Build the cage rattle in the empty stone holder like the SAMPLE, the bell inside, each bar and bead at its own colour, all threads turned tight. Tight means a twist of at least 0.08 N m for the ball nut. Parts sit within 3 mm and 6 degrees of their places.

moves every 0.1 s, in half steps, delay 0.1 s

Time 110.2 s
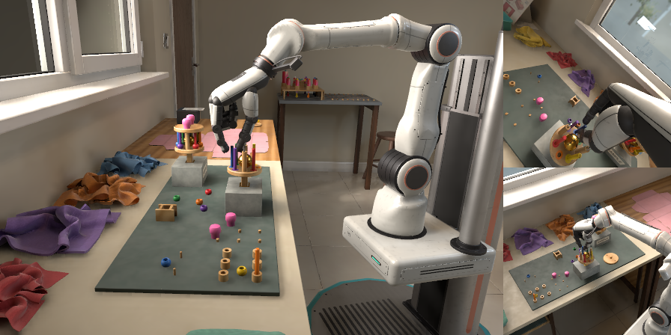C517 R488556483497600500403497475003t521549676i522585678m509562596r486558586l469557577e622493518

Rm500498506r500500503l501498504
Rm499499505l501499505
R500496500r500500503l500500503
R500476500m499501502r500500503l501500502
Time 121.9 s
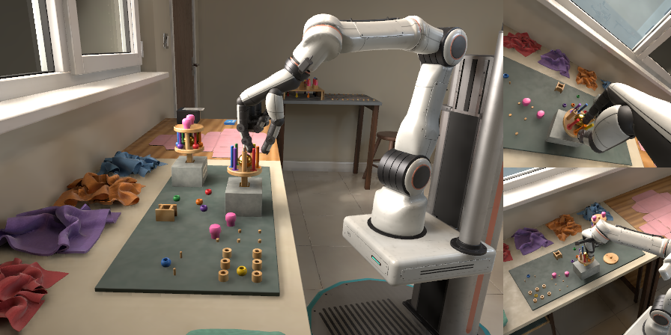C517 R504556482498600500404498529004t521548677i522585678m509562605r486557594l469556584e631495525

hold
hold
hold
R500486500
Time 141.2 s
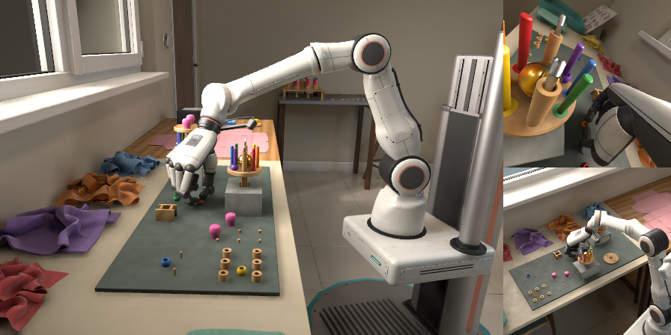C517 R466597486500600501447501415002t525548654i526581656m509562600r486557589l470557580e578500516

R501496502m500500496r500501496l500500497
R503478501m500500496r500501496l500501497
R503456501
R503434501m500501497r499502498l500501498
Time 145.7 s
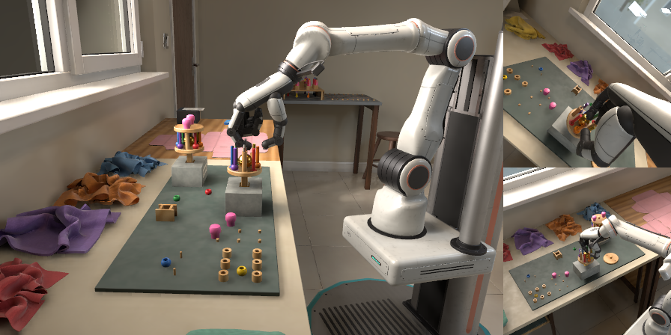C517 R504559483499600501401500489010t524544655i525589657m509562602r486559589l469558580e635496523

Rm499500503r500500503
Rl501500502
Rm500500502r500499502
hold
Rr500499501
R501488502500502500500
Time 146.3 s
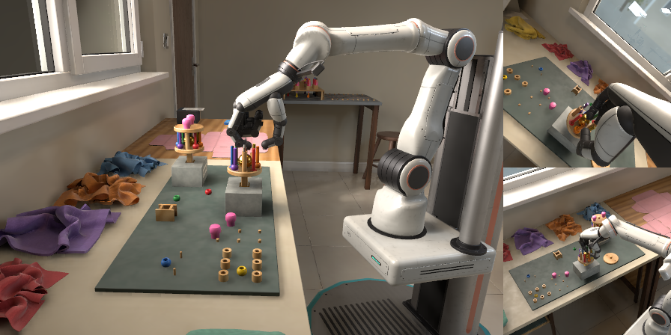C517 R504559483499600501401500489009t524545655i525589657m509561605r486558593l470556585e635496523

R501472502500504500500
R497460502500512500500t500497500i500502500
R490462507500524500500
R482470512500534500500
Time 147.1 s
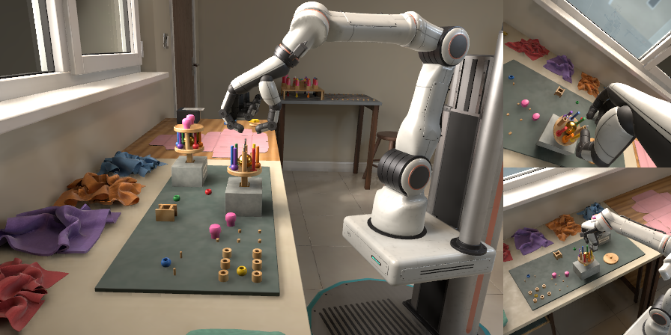C517 R498549487499600500402499520013t524542655i525591657m509562606r486557593l470556585e629494522

R466504525502536499500
R466508525503538501500
R468510524501538502500
R467512522500538500500
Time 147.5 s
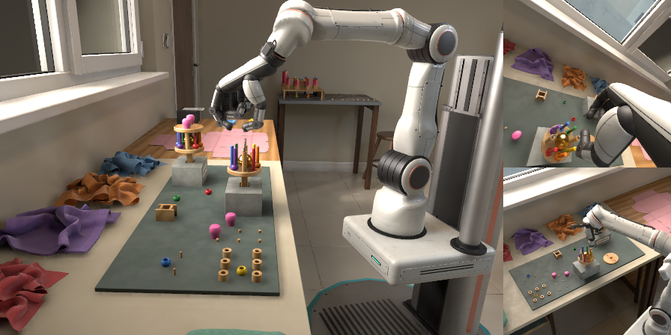C517 R491549492500600500412500547013t524542655i525591657m509562606r486557593l470556585e619493518

R467514522502538499500
R467516522502536499500
R471520522502536499500
R471524522502538499500
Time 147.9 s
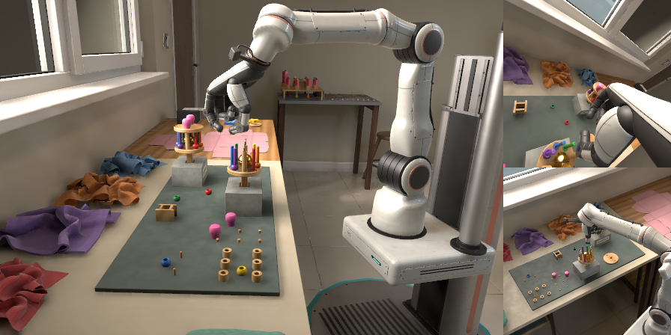C517 R483552496500600500428500570013t524542655i525591657m509562606r486557593l470556585e608493514

R473524521503538501500
R474526519503538501500
R477528516500536500500
R478532514500538500500
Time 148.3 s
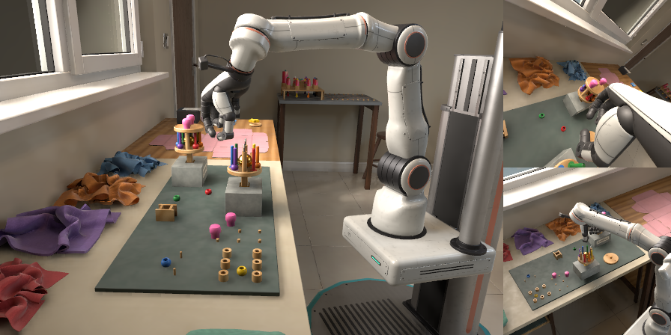C517 R477557501500600501451499587013t524542655i525591657m509562606r486557593l470556585e596495509

R483534514500536500500
R486538512500536500500
R489538509502538499500
R493540507502536499500
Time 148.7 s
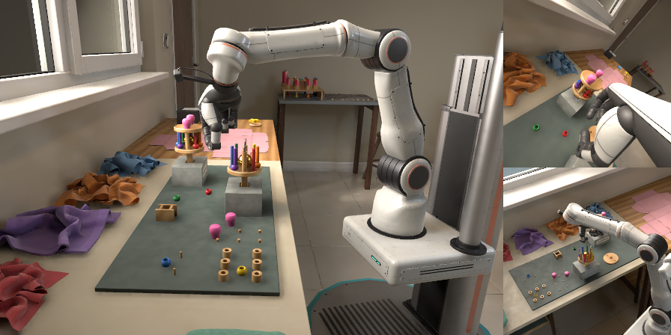C517 R473565504500600500478500597013t524542655i525591657m509562606r486557593l470556585e584498506

R496542505500534500500
R498554504500526500500
R499572503
R503578501
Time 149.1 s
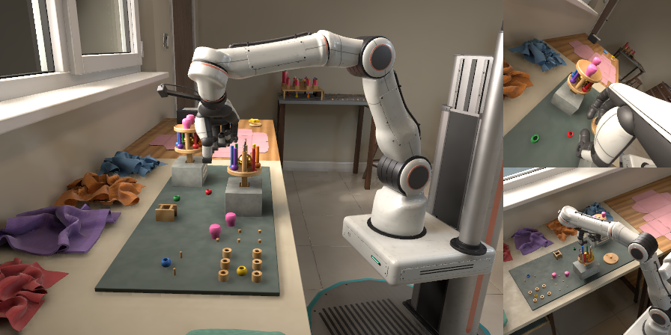C517 R472575505500600501502499600013t524542655i525591657m509562606r486557593l470556585e574502503

R503562501500500500500
R502534499
R500514500
hold
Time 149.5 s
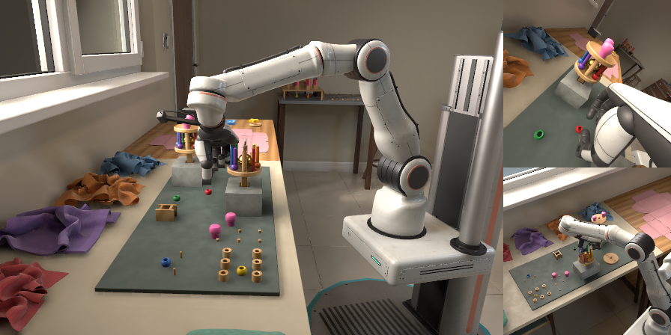C517 R472589505500600501504499600013t524542655i525591657m509562606r486557593l470556585e572504502

R503498501
hold
R503506501
R501522502
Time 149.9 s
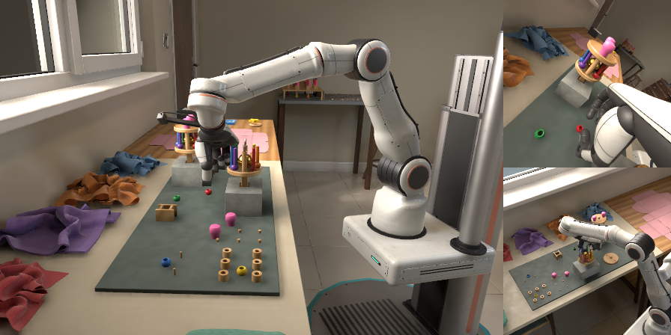C517 R472589504500600501504499600013t524542655i525591657m509562606r486557593l470556585e572504502

R501532502
R502532503
R501522502498500501500
hold
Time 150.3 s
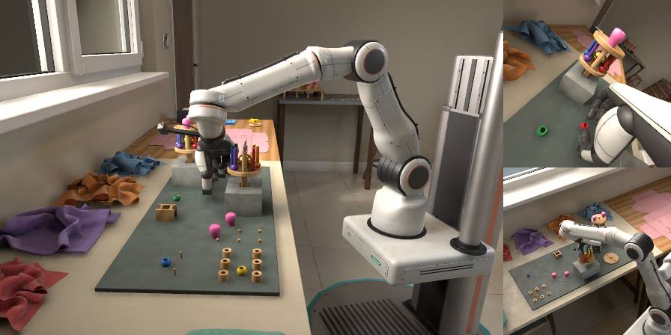C517 R472596505500600501503499600013t524542655i525591657m509562606r486557593l470556585e571504502

hold
R503496501
Rt500507500i500495500
hold
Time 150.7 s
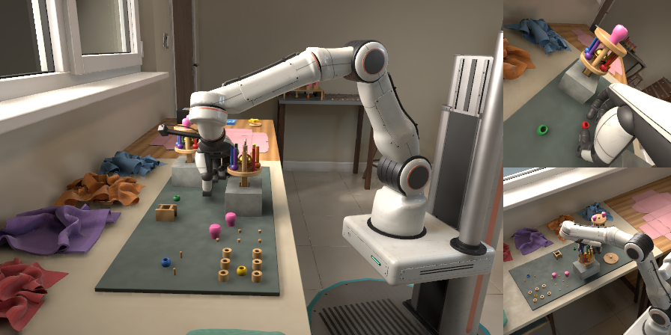C517 R472596505500600500504500600013t524542655i525591657m509562606r486557593l470556585e571504502

Ri500495500
Ri500495500
Rt500501500i501494500
Rt500502500i501494500
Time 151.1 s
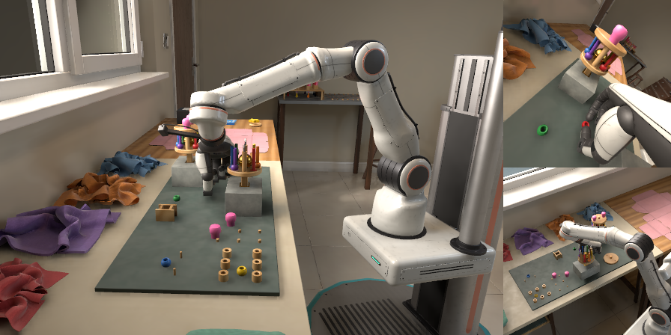C517 R472596504500600500504500600003t524549655i525585657m509562605r486557593l470556585e571504502

Rt500503500i501494500
Rt500500499i500498499
Rt500502498i500497497m500500498r500500498l500500498
Rt501503498i501496497m500499495r500500496l500500496
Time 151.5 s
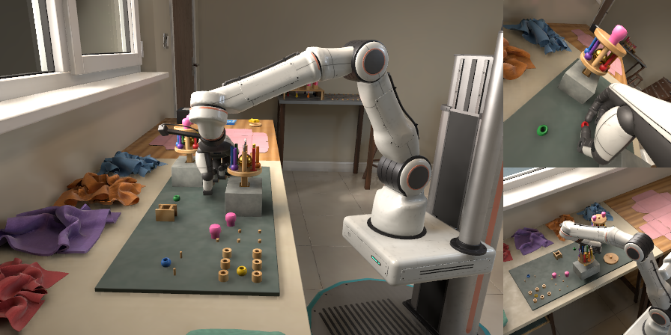C517 R472596504500600500504500600001t524549655i526581657m509562605r486557593l470556585e571504502

Rt501505498r500500496l501500496
Rm500500495r500500496l501501496
Rt500503499i500497499m500500495r500500496l501501496
Rm500501496r499501497l500501497
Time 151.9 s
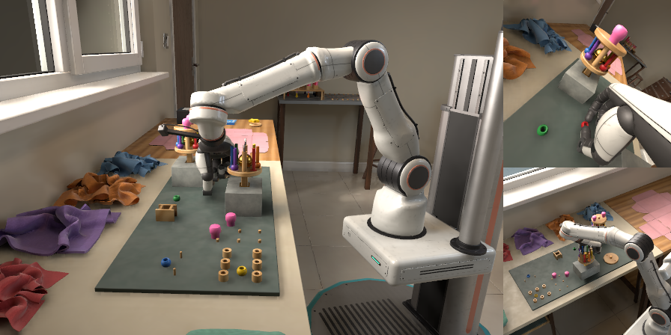C517 R472596504500600500504500600001t525549655i526581657m509561599r486557588l470556579e571504502

hold
R501488502m500501500
R501466502
R501442502
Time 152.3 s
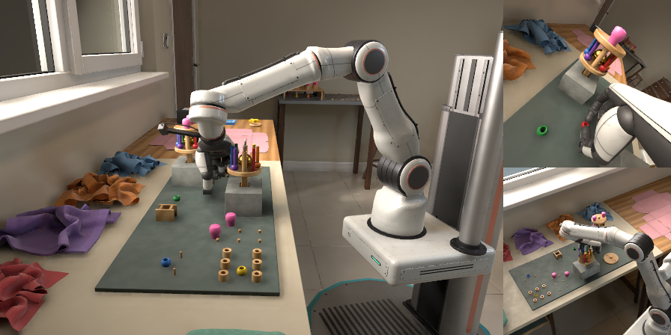C517 R472595505500600500504500600001t524549655i526581657m509562596r486558586l470557577e571504502

R503426501
R504418499499492498500
R507416496499480498500
R514420488500470500500
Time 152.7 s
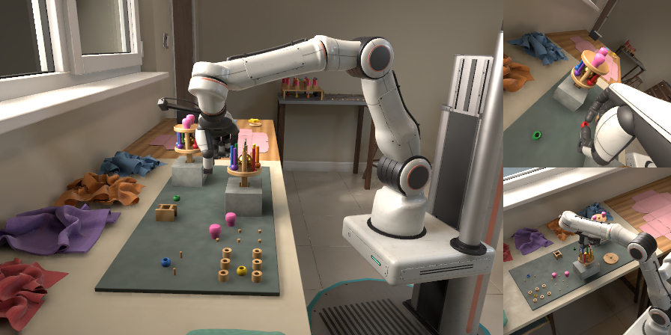C517 R472579504500600500499500600001t524549655i526581657m509562596r486558586l470557577e574502503

R521422481500466500500t500504498
R529426476501464502500m500500499r500501499l500500499
R536430471500464500500t501505498i501496498m500501498r500502498l500501498
R542436465500464500500m500501497r500501497
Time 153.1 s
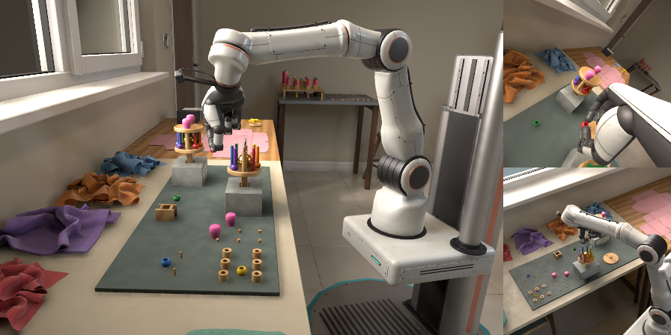C517 R477563500500600500474500596001t524549655i526581657m509562596r486559585l469557577e586497505

R547438462500464500500m500501497r500501497l501501498
R549444458500464500500t500505498
R549450455500464500500
R553458453497466499500
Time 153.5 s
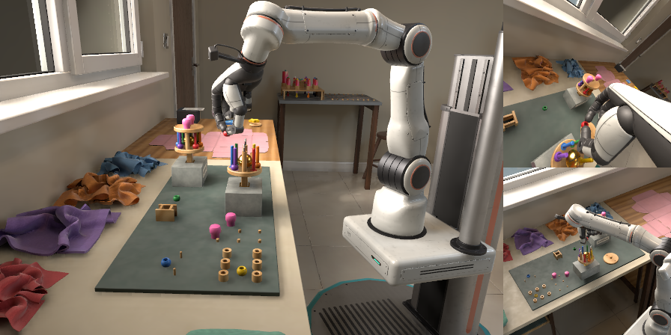C517 R487550491500600501448499586002t524549655i526581657m509563592r486560582l469559575e599494509

R556464451497464499500
R555478453499466498500
R550498457499468498500
R537518468497476499500
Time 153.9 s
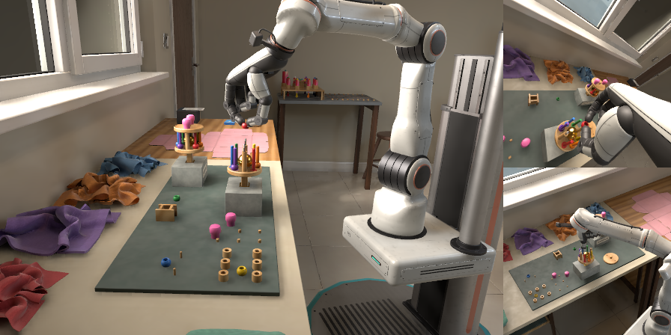C517 R499544480500600502428499569002t524549655i526581657m509563592r486560582l470559574e611493515

R517532486498486501500
R505530497497494499500
R501514502t500503498
Rt500504498m500499501r500500501l500499501
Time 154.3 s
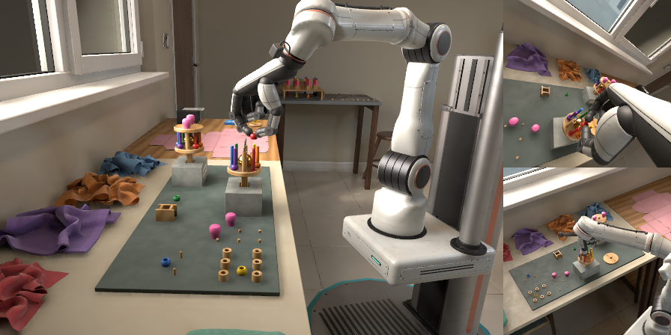C517 R502549477500600501421500562002t524549655i526581657m509563592r486560582l470559574e617493518

R499500503500500500500t500503499i500497499m500499502r500500502l500499502
Rm500499503r500499502
R501508502r500499502l501500502
R501524502m500500502
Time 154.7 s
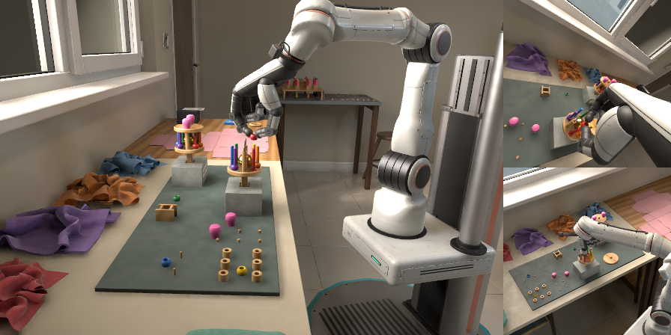C517 R502550477500600501421500562001t524549655i526581657m509562595r486559584l469558576e617493519

R501532502
R501528502
R501522502
R501522502
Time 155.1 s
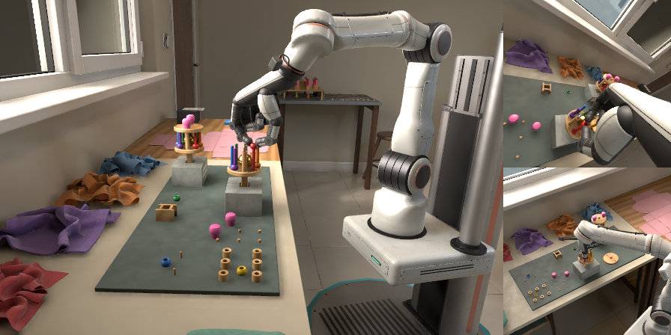C517 R502556477500600501421500562001t524549655i526581658m509562596r486559585l470558577e617493519

R501518502
hold
hold
R501498502
hold
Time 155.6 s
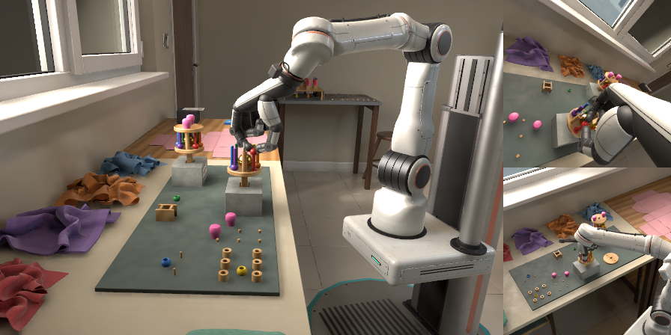C517 R502559477500600501421500562001t524549655i526581658m509562596r486559585l470558577e617493519

Rt500502499i500498499
Rt499500500i500499500
Rt500499500i500501500
Rt500498500i500502500
Rt500495500i499507500m500500503r500499503l500499502
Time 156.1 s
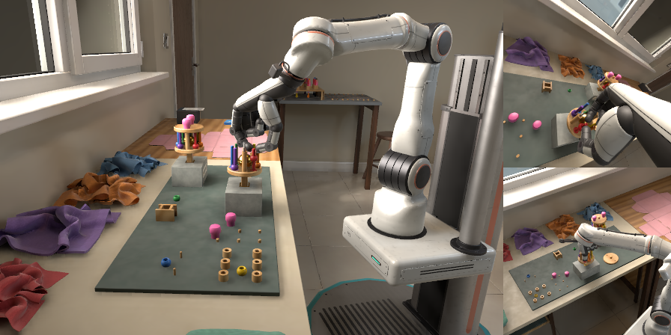C517 R502559477500600501421500562002t524549655i526582658m509562596r486559585l470558577e617493519

Rt500496500i499507499l501498504
Ri499504499m500500503r500500503l501498504
Rm500500503r500500503l501499503
Rm500500503r500500503l500500503
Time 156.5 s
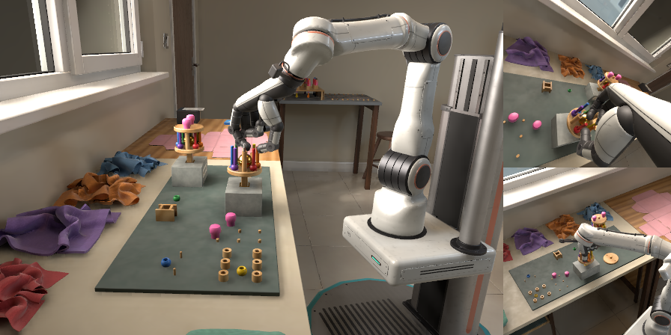C517 R502559477500600501421500562010t524544655i525589657m509562599r486558589l470555581e617493519

Rm500500503r500500503
Rm500500503r500500503l500500502
Rm500500503r500499502
hold
hold
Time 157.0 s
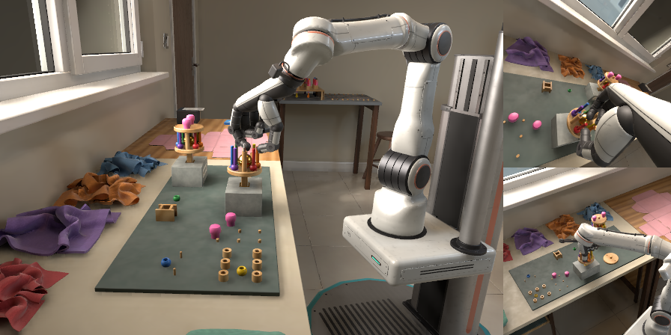C517 R502559477500600501421500562010t524544655i525589657m509562604r486557593l470555585e617493519

R501476502m499500501
R501450502
R497426502
R489422505500502500500t501498500i500502500
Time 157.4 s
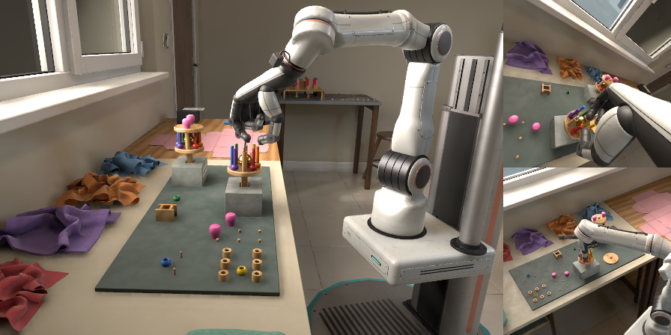C517 R502552477500600500421500562010t524544655i525589657m509561605r486557594l470555585e617493519

R457452514500504500500
R423494525500506500500i500502500
R406534529501506497500
R411554528500506500500
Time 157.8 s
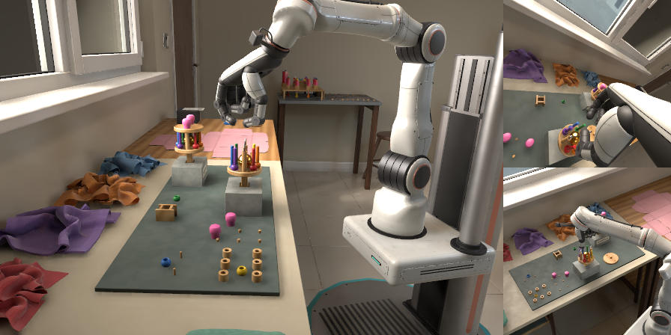C517 R491544481500600500424500564013t525542655i525591657m508562605r486557594l470555585e611493515

R415568528499506503500
R420570527499508503500
R423574525499508503500
R424576527502506503500
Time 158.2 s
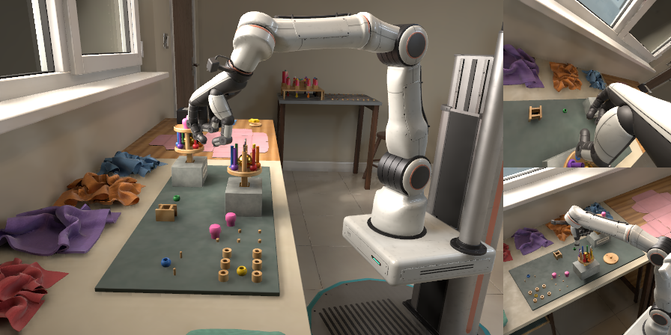C517 R473559486502600500427501568013t525542655i525591657m508562605r486557594l470555585e596494508

R426580526502506503500
R431580522501506504500
R438582522499506503500
R447576518499506503500
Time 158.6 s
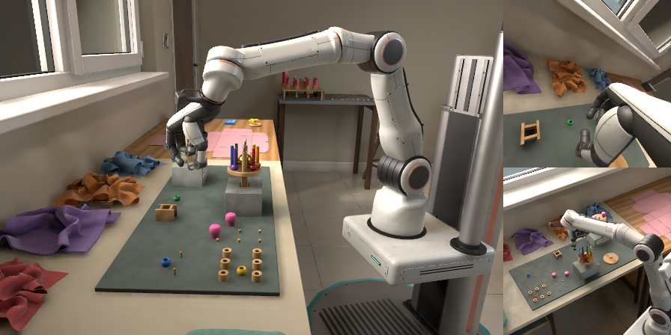C517 R457576491502600501430501571013t525542655i525591657m508562605r486557594l470555585e582499505

R467564512
R487550506501502504500
R499526503
R501508502
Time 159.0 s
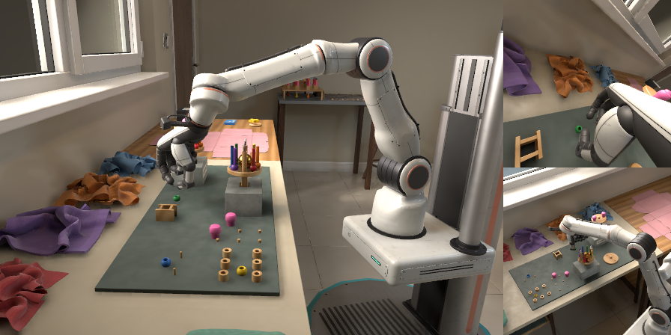C517 R451589493501600501431500573013t525542655i525591657m508562605r486557594l470555585e574503503

hold
hold
R503516501
R503530501
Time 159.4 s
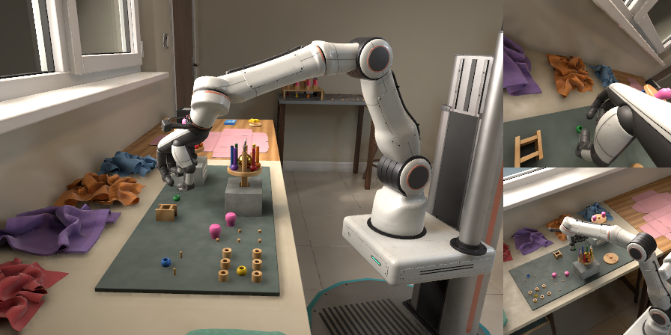C517 R451589493500600501431499573013t525542655i525591657m508562605r486557594l470555585e574503503

R503536501500502500500
R502526499
R502516499
hold
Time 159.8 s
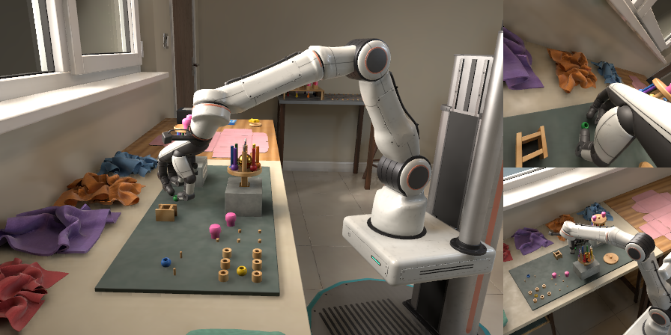C517 R451596492500600501432500573013t525542655i525591657m508562605r486557594l470555585e572503502

hold
Rt500504500i500497500
Rt499506500i500495500
Ri500495500
Rt500503500i501494500
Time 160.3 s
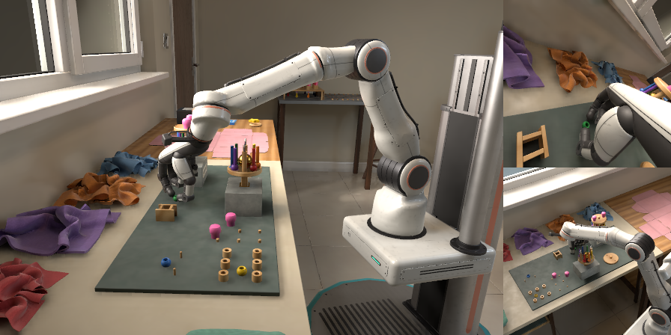C517 R451597492500600501432499573008t524546655i525589657m508561605r486557594l470555585e572504502

Ri501494500
Rt500502500i500494500
Rt500503499i500494499
Rt500499499i500498499
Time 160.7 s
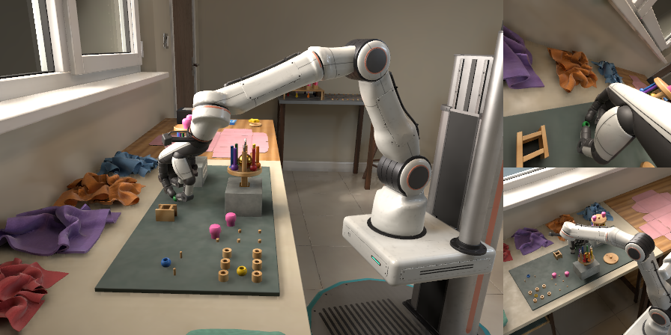C517 R451597492500600501432499573002t524549655i526583658m508561605r486557594l470555585e572504502

Rt501501498i501497497m500501499r500500498l501500498
Rt501503498i501496497m501500495r500500496l501501496
Rt501504499r500500496
Ri500497499m500500495r500500496l501501496
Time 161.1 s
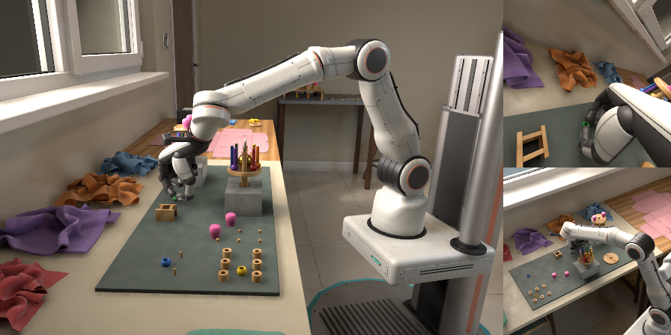C517 R451597492500600501432499573002t525548654i526581656m509562603r486557591l470556582e572504502

Rm500500495r500500496l500501497
Rm500500496r499500496l500501497
Rm500500496r499501496l500501497
R501496502
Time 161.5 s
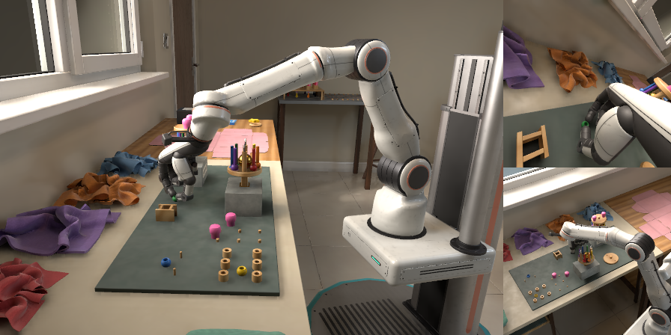C517 R451597492500600501432499573001t525549655i526581656m509562596r486557586l470557578e572504502

R504480502t500504498m500501497r500502497l500501497
R506462501500498500500
R514442500500496500500
R528430498500494500500m500501499r500502499
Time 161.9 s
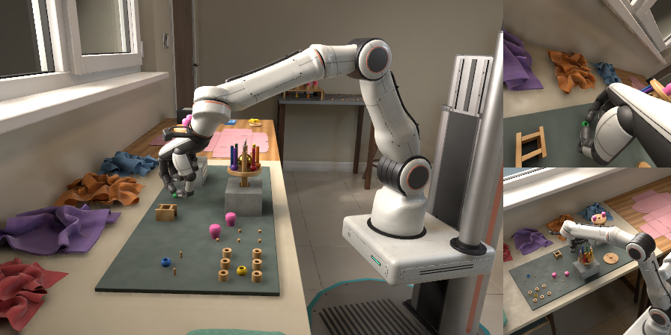C517 R451593492500600501432499573002t524549655i526581657m509562592r486559582l469558574e573503503

R541418497500494500500
R553414496500494500500
R560412496499494498500
R562414495499492498500
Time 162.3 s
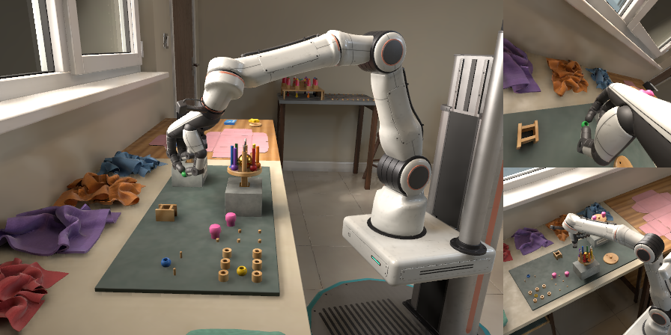C517 R459576491499600501428499570002t524549654i526581657m509563591r486560581l469558574e584498506

R565418493501492497500
R570418494501492497500
R572422496501492497500
R573426494499492498500
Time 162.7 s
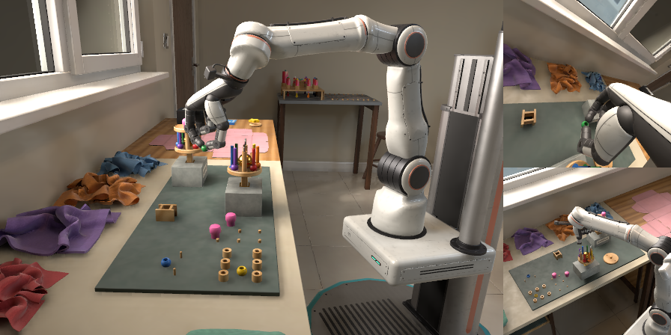C517 R473558490499600501425499566002t524549654i526581657m509563591r486560581l469558574e598494510

R575442493499494498500
R570462494501494497500
R545498496501496497500
R517524501
